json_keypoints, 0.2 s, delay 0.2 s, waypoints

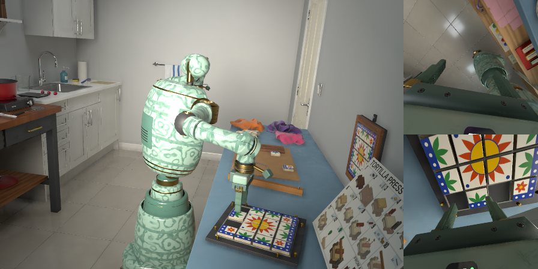R -18 -748 58, 0 -1 -100, -74 -67 1, 66. L 320 340 166, 0 0 -100, 0 -100 0, 110. Base. Camera -612 -1573 569, 44 86 -26, 90 -44 7
{"right": {"points": [-18.7, -746.3, 178.2, 13.5, -719.1, 57.9, -50.3, -776.7, 58.5]}, "left": {"points": [319.3, 339.3, 286.0, 319.6, 274.5, 165.9, 319.5, 404.5, 166.1]}, "base": [0.0, 0.0, 0.000]}

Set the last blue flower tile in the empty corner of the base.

{"right": {"points": [57.2, -699.3, 190.5, 89.9, -671.5, 70.5, 25.1, -727.7, 70.5]}, "left": {"points": [319.8, 339.7, 286.0, 319.8, 274.6, 166.0, 319.7, 404.6, 165.9]}}
